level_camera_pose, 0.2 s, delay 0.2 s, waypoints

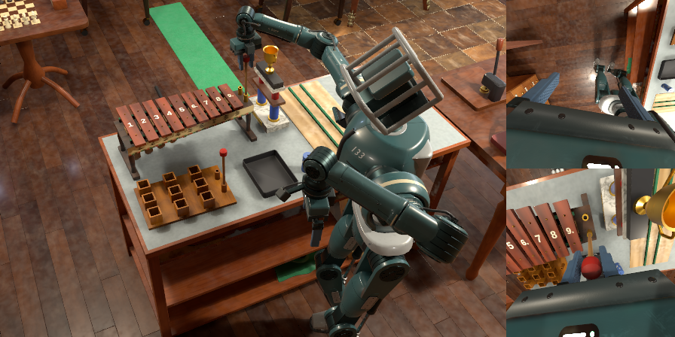R 1 1241 1780, 2 100 0, 89 -2 45, 32. L 168 1069 866, 0 100 0, -8 0 100, 110. Base. Camera 1577, 2 71 70, 100 -2 0
R500810695502600500589498545032 L542767466500600500492500600110 B500500500

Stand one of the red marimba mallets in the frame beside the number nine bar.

R500810695502600500589498545001
